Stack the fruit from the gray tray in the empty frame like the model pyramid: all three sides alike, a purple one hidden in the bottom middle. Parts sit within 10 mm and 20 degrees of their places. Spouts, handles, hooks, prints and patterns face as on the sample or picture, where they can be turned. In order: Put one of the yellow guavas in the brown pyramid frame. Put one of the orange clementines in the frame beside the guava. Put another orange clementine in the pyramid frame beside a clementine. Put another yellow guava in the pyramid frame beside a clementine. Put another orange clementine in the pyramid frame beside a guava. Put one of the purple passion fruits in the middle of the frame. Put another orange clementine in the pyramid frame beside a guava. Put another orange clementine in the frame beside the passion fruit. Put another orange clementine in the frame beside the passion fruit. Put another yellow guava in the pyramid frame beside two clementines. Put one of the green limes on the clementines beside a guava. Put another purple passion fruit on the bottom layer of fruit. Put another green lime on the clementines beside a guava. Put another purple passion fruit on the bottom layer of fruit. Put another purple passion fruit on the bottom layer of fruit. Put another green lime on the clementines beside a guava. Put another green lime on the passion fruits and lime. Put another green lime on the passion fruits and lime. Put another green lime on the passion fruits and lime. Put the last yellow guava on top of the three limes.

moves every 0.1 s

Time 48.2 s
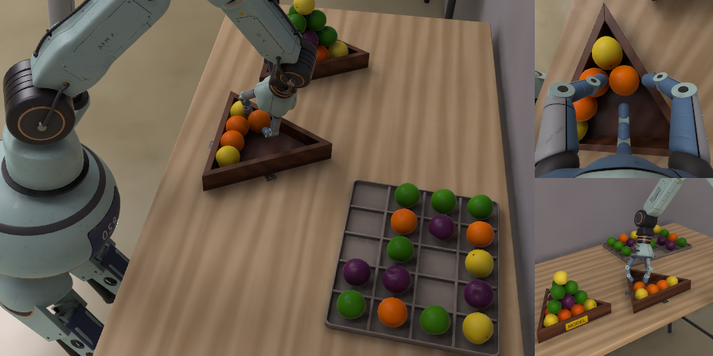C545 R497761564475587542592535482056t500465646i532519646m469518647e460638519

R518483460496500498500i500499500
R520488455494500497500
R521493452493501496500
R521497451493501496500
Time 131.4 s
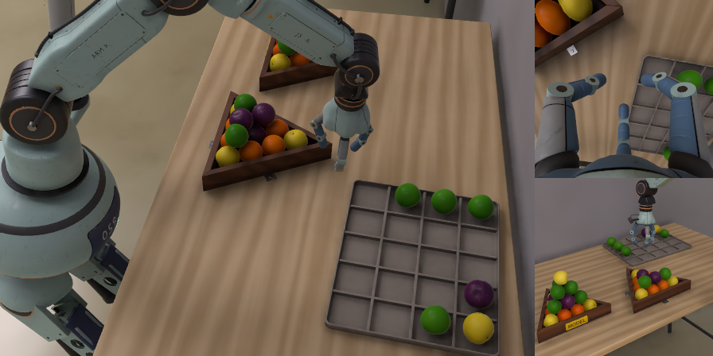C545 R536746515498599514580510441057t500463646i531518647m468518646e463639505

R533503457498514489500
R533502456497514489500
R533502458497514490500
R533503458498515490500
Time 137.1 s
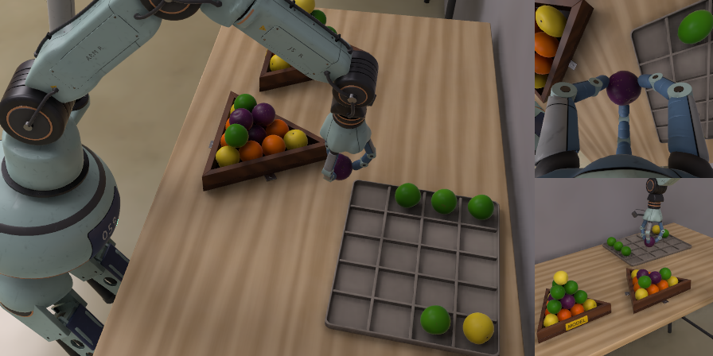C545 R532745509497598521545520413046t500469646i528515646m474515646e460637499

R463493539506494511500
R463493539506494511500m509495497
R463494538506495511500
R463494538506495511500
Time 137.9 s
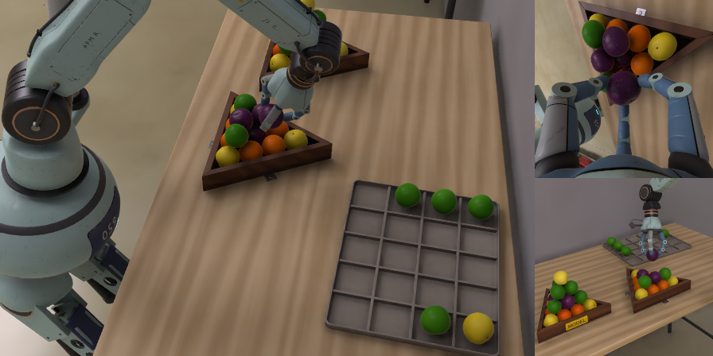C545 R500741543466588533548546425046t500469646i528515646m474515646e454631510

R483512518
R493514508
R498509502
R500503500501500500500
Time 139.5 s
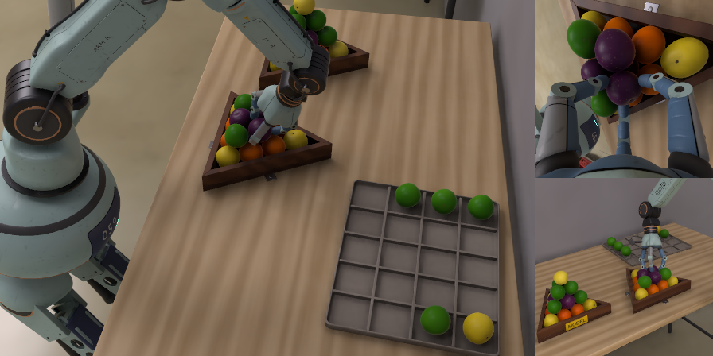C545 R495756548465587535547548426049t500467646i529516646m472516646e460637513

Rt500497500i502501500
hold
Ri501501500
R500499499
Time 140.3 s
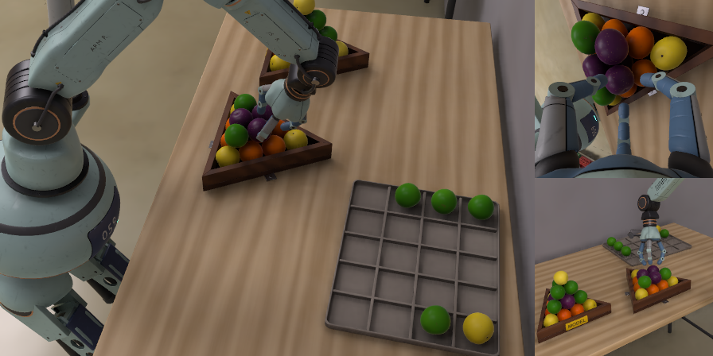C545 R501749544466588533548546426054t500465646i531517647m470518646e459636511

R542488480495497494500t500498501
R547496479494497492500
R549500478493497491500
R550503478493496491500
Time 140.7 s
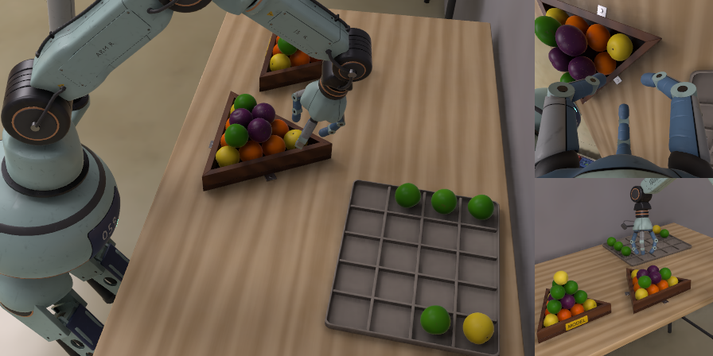C545 R522747534475594523556534425057t500463647i532518647m468518646e464641510

R550505479493496491500m500500501
R550505479493496491500
R550505479493497490500
R549505479493497490500
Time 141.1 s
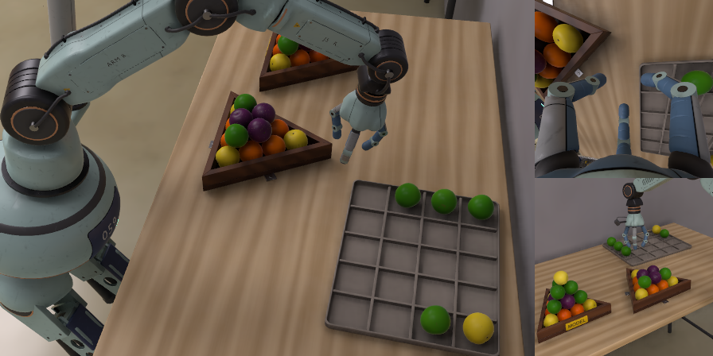C545 R544749524486598512564518425057t500463647i532518647m468518647e472651509

R550506479493496490500
R550507479493496491500
R549511479493497491500
R545515481494497492500
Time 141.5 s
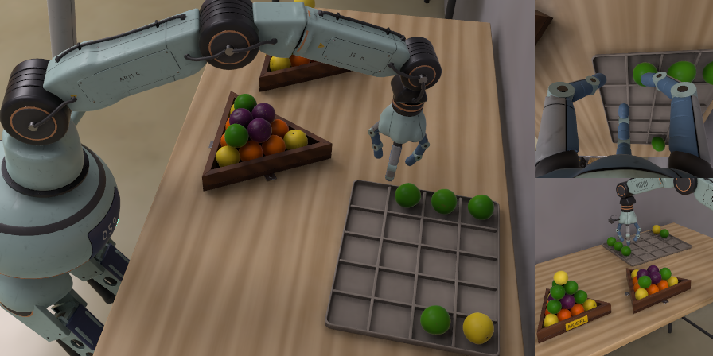C545 R564753514497600502569503427057t500463647i532518647m468518647e480667508

R532520487496498495500
R519522492
R508514497
hold
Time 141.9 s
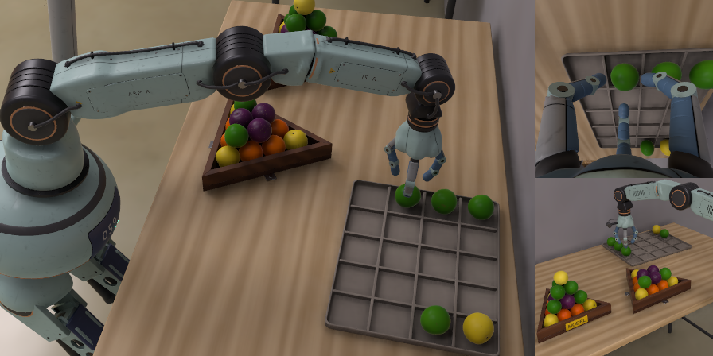C545 R572760510500600499570499428057t500463647i532518647m468518647e485684508

hold
R500500500500500499500
hold
hold
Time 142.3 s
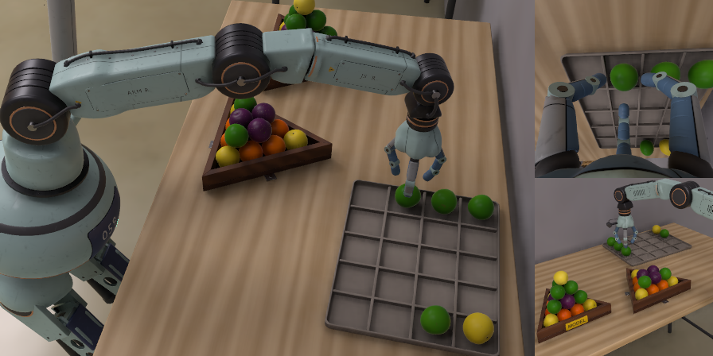C545 R572760510501600499570499428057t500463647i532518647m468518647e485683508

hold
R500507500
R501514500
R501517500
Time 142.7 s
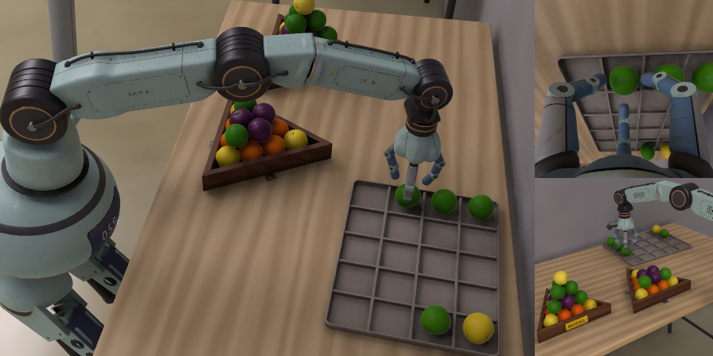C545 R572763510501600499570499428057t500463647i532518647m468518647e485685508

R501517500
R500514499
R500510499t500505500i496498500m505497500
R500505500
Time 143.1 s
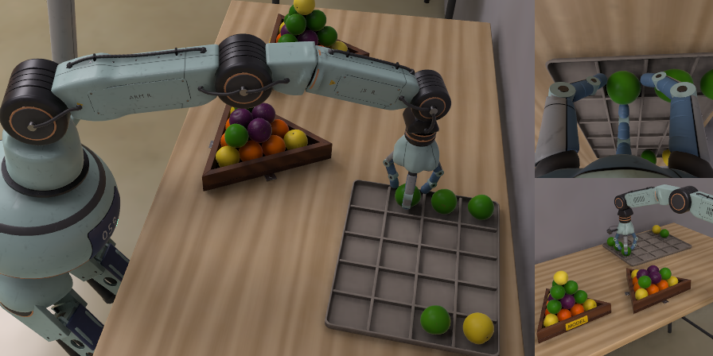C545 R572769510501600499570499428053t500466647i530517647m470517647e486688508

R500503500t500505500i496498500m505497500
Rt500501500i496498500m501499500
Rt500504499i496498499m505497498
Rt500507498i492496498m509495497
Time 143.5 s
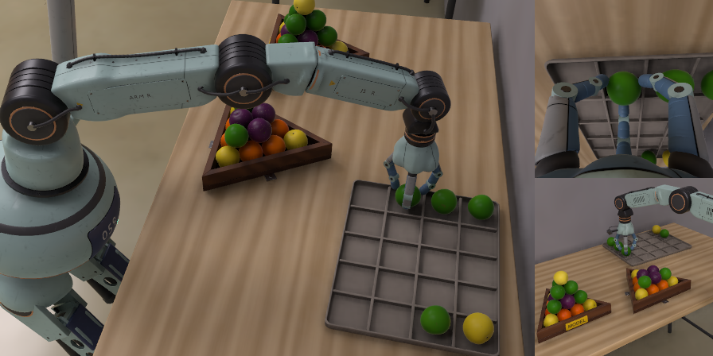C545 R572769510501600499570499428049t500467647i528516647m472516647e486688508

Rt500510497i489494496m513493495
hold
hold
R500498501m511493496
R500496501
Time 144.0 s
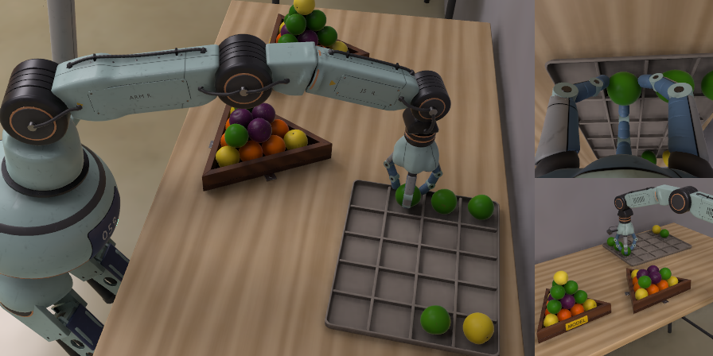C545 R572769510501600499570499428047t500469646i528516646m473516646e486688508

R500490500
R499485500
R494479504501499500500
R488476508501498501500
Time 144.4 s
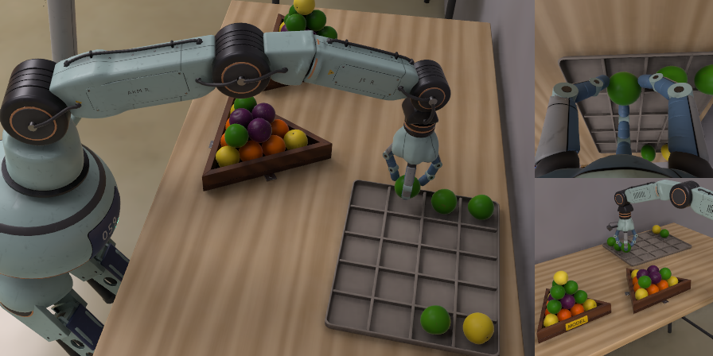C545 R570762511501600500570499429047t500469646i528516646m473516646e485683508

R479475513502495503500
R471479518503492506500
R464481523504490507500
R460484526505488508500
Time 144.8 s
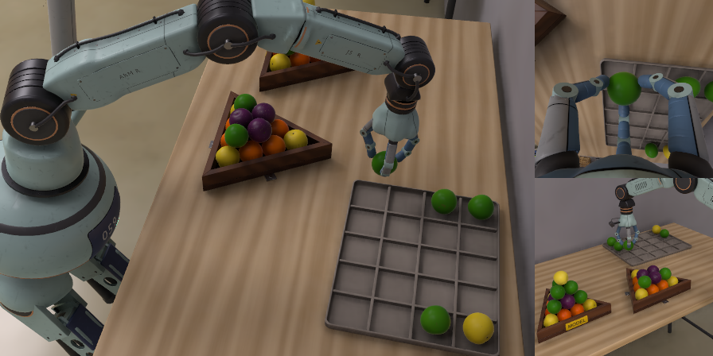C545 R557753520493600504578508438047t500469646i528516646m473516646e480666510

R458485527505488509500
R457487528505488509500
R457487529505487509500
R457487529505487509500
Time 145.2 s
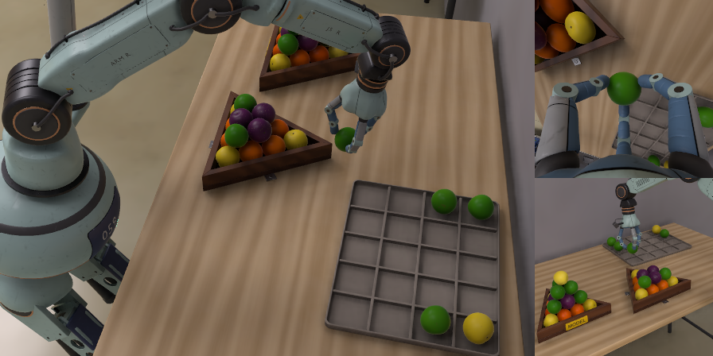C545 R538747533480598508587522455047t500469646i528516646m473516646e473653513

R456488528505488510500
R457488528505488509500
R458489528505488509500
R458492528504488509500
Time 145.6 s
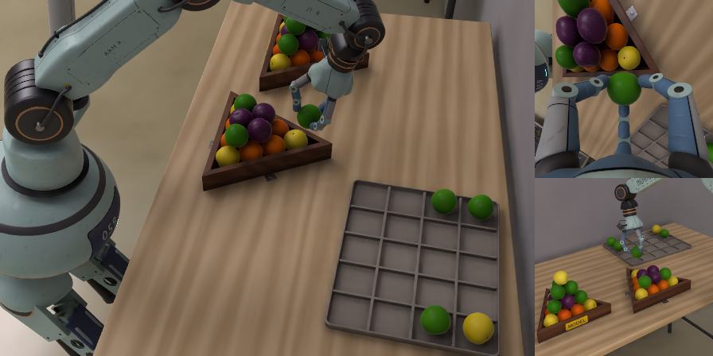C545 R520742545466593510590536473047t500469646i528516646m473516646e466645518

R463498525503491507500
R470503521503494505500
R481509512
R491513505
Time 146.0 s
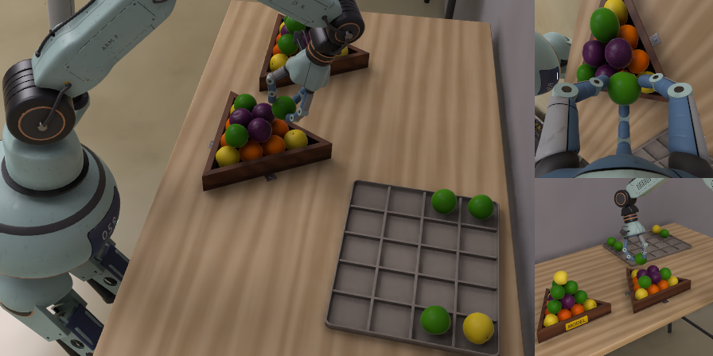C545 R508745553460591510589541481047t500469646i528516646m473516646e463642522

R498509502
R500503501
hold
hold
hold
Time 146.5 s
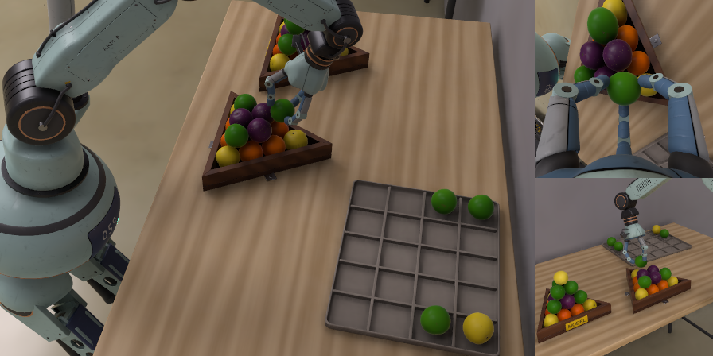C545 R508746553460591510589541481047t500469646i528516646m473516646e464643522

R501507500
R500514500
R500518500499500500500
R500516500
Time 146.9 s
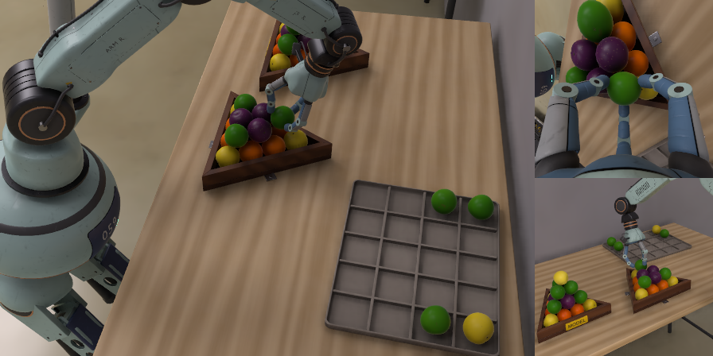C545 R508752553460591510589541481047t500469646i528516646m473516646e465645523

R500514500
R500510499t500506498i492496497m508494498
R500506499t500502499i497498499m503498499
Rt500499500i501501500m499501500
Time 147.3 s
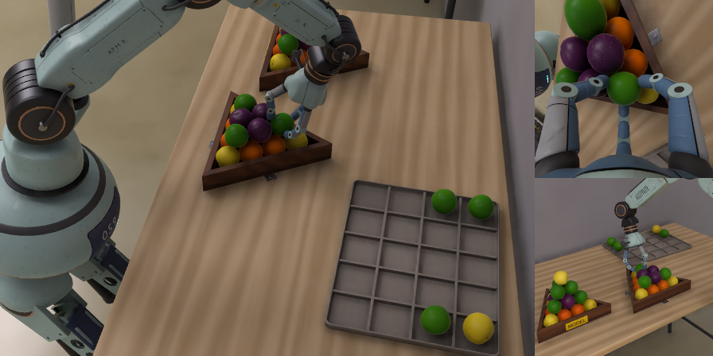C545 R508756553460591510589541481048t500468646i528516646m472516647e467647523

Rt500497500i503502500m498502500
R500500500t500496500i504502500m497502500
Rt500497500
Ri501501500
R501499500
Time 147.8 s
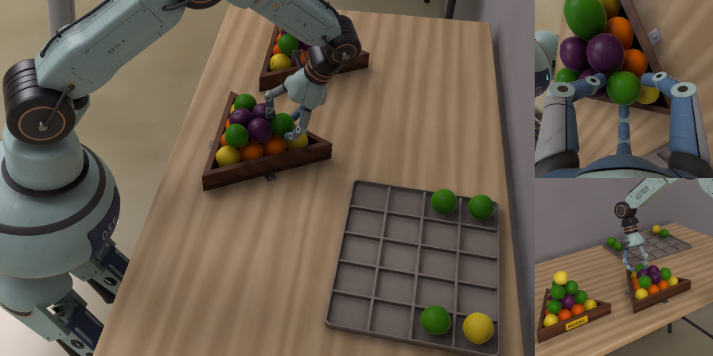C545 R508756553460591510589541481056t500464647i532518646m469518647e467647523

R503492499m499500500
R507484495
R515479482499502499500
R521479469499505498500
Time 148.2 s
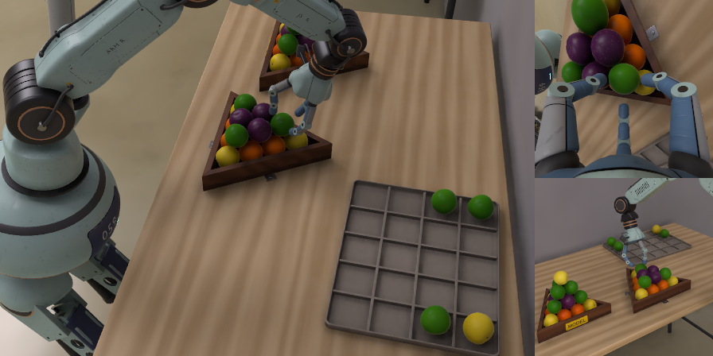C545 R512750550461591510589541479056t500464647i531518646m469518647e466646521

R525485459498509496500
R525494453497513494500
R525499451496516492500
R525501450496516492500
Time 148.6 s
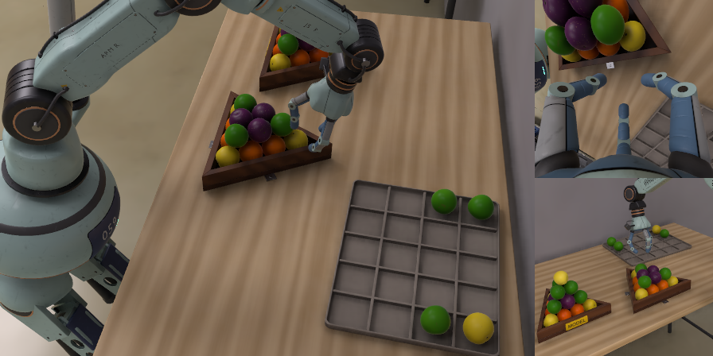C545 R522746530470595512587532462056t500464647i531518646m468518647e466643511

R524502450496516493500
R524503449495516492500
R524502451495516492500
R524502451496516492500
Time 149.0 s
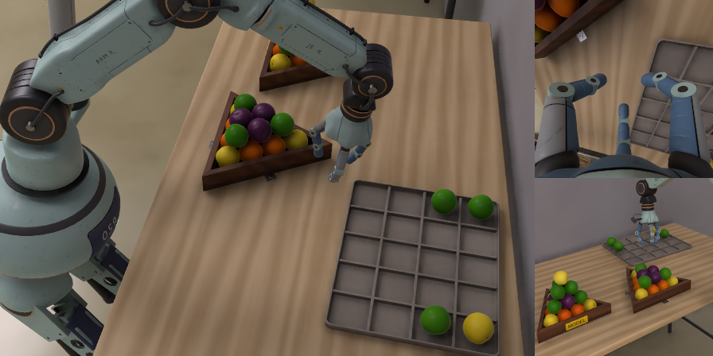C545 R533747508484598512578520440056t500464647i531518646m468518647e466644501

R525503450496516492500
R525503450496516492500
R524502452496516492500
R524502452496516492500
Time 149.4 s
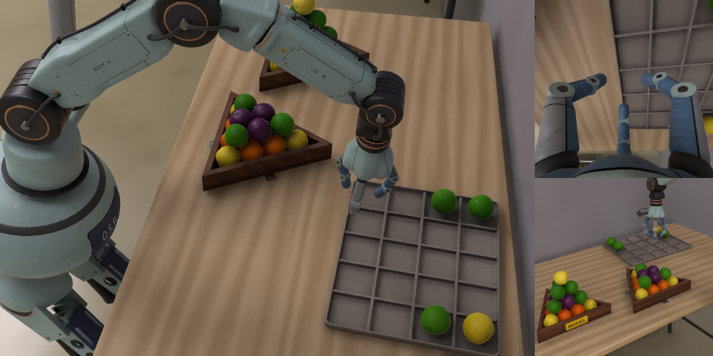C545 R543748486498600509562509422056t500464647i531518646m468518647e468647492

R525503450495516492500
R525503450495516492500
R525503451496516492500
R525502451496516492500
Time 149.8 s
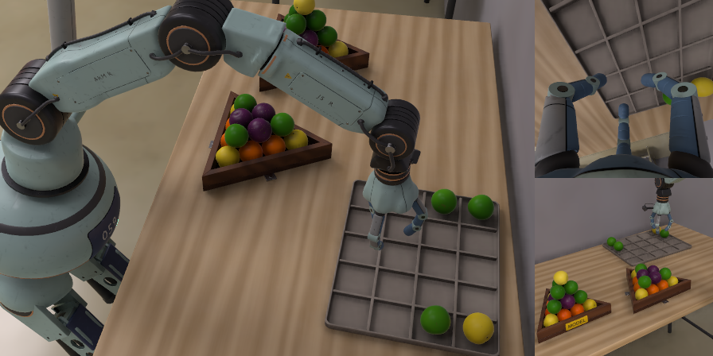C545 R554750464510599502542498409056t500464647i531518646m468518647e470653484

R525503451496516492500
R525504452496516492500
R525508453496514493500
R524512455496511494500
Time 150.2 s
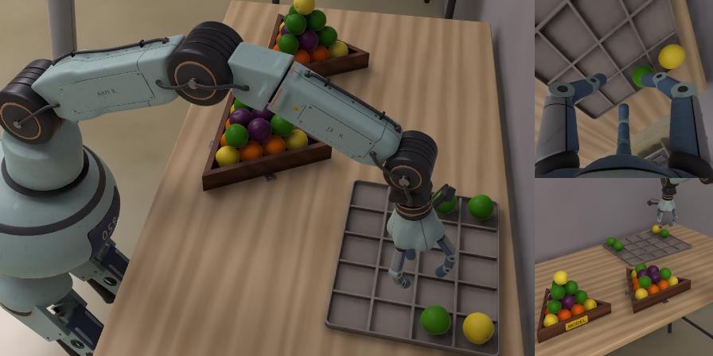C545 R564751442520598493519489402056t500464647i531518646m468518647e474665476

R518518468498506496500
R512521482
R506514494
hold
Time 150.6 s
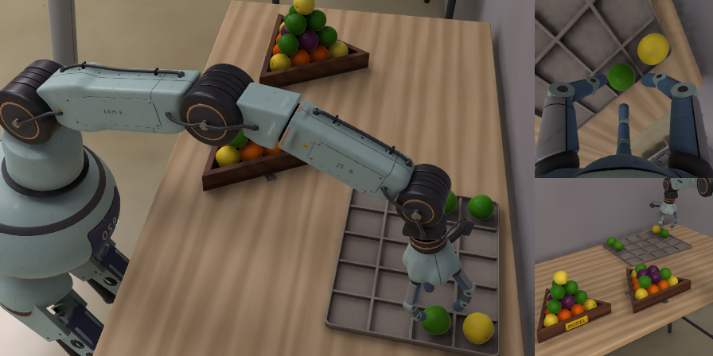C545 R570759432523597490513487402056t500464647i531518646m468518647e477678471

R500500500
hold
hold
hold
hold
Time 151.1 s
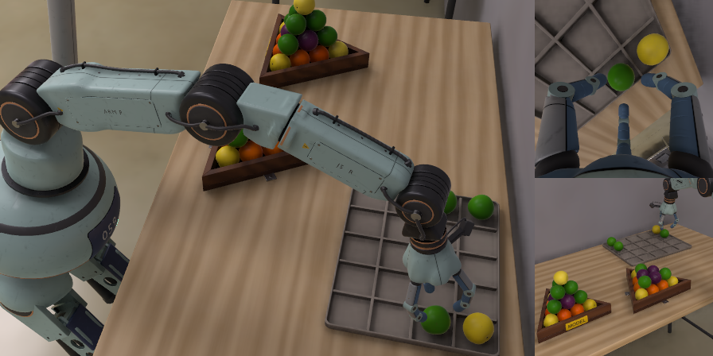C545 R570759432523597490513487402056t500464647i531518646m468518647e477678471

R501508500500501500500
R502516500
R503520500
R503520499
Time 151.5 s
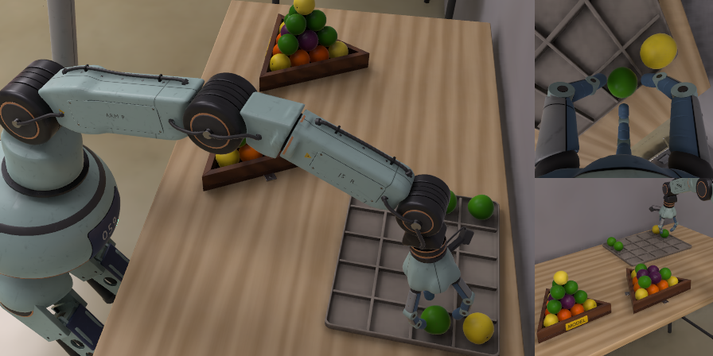C545 R571765432523597490512487402056t500464647i531518646m468518647e478682471

R502516499
R501512500t500505500i496498500m505497500
R501506500
R500504500t500505500i496498500
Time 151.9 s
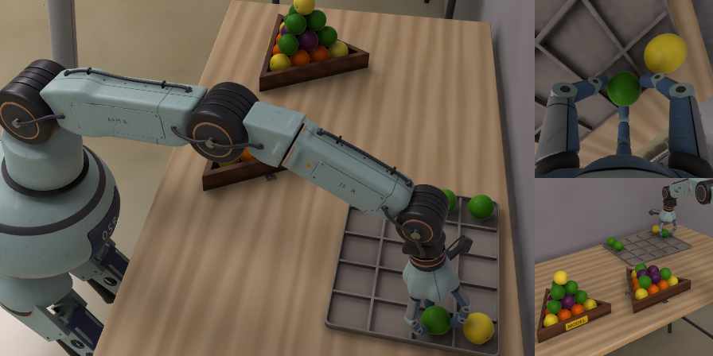C545 R571769432523597490512487402051t500467647i529517646m471517647e479687471

Rt500501500i499499500
Rt500504499i495497499m506497498
Rt500508497i491494497m510494496
Rt500509497i488493496m512493496
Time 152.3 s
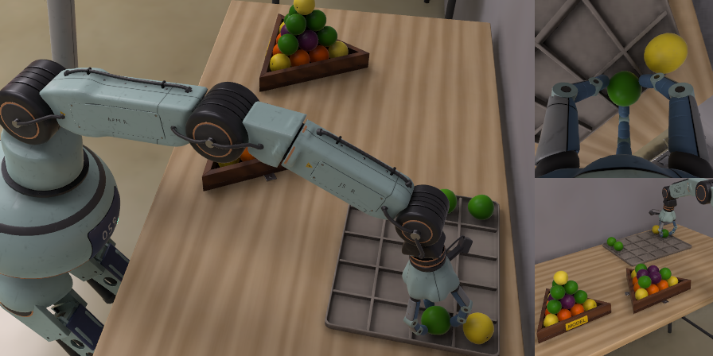C545 R571770432523597490512487402048t500468646i529516646m473516646e479687471

Rm511493496
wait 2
R500498500
R500496500
R500490500
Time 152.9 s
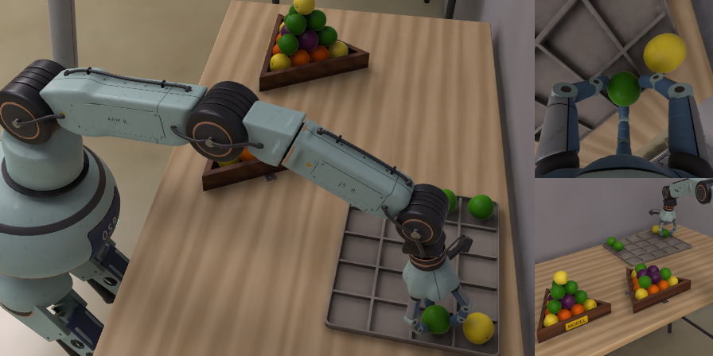C545 R571769432523597490512487402047t500468646i528516646m473516646e479686471

R498484502
R494478508
R490475515
R484476524500499501500
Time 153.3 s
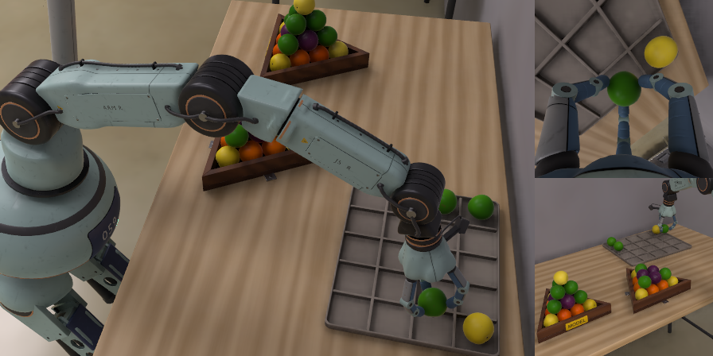C545 R568759436523597490513487402047t500468646i528516646m473516646e477675473

R478479533500499502500
R473483540501498503500
R471486544501497503500
R471488545501497503500
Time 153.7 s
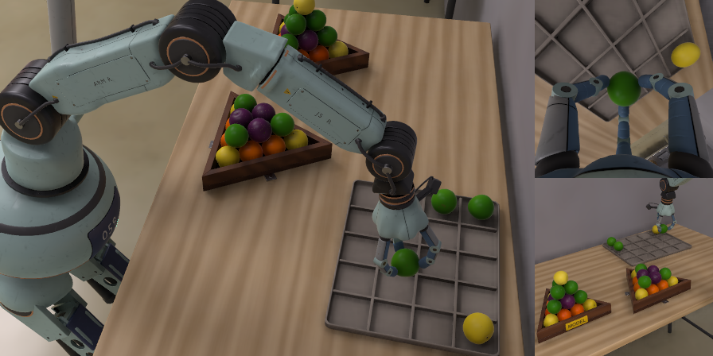C545 R557752454520598491517488402047t500468646i528516646m473516646e470654481

R470489546501497503500
R470490546501498504500
R470490546501498504500
R470489546501497503500
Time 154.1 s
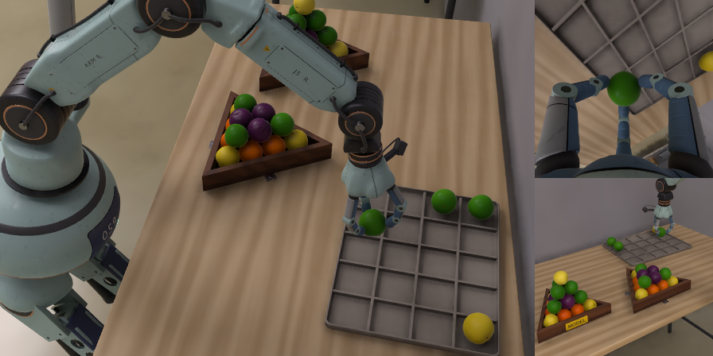C545 R544748475517598493521489403047t500468646i528516646m473516646e462640491

R470489546501497503500
R470489546501497504500
R471490545501497504500
R471490546502497503500
